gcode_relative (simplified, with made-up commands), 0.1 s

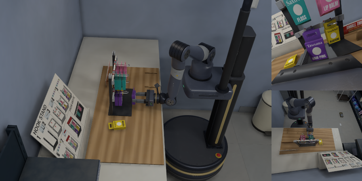R 503 254 86, 100 -7 -6, -7 -100 -6, 55. Base. Camera 498 1584 1277, 0 -76 -65, -100 -3 3

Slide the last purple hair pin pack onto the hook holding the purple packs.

G91 G1 X6.1 Y2.1 Z0.4 A-0.9 B-0.5 C1.3 S52.9
